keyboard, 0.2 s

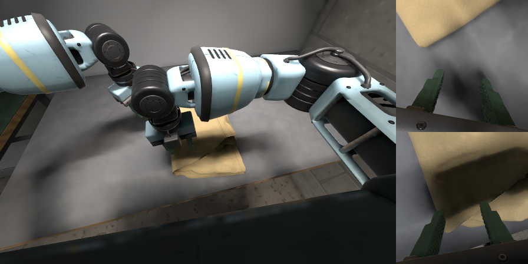R -50 369 207, 14 99 2, 97 -14 18, 49. L -181 348 350, 8 99 8, -57 11 -81, 49. Base. Head -9 54. Camera 1241, 0 81 58, 100 0 0

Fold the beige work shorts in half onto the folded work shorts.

R> a9 f4 s3 L> d14 f5 w4 e8
